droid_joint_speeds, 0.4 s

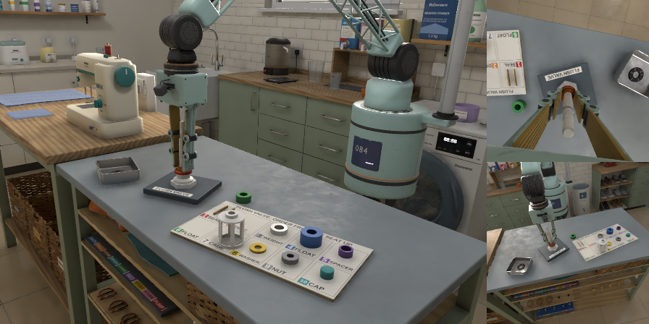R joints 5 49 83 0 47 -8, 926 -81 92, 1 0 -100, 5 -100 0, 34. Torso joints 147. Camera 1529 843 477, -63 -70 -33, -75 66 3

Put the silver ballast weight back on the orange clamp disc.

[0.00, -0.03, -0.01, 0.00, 0.04, 0.00, 0.78, 0.000]
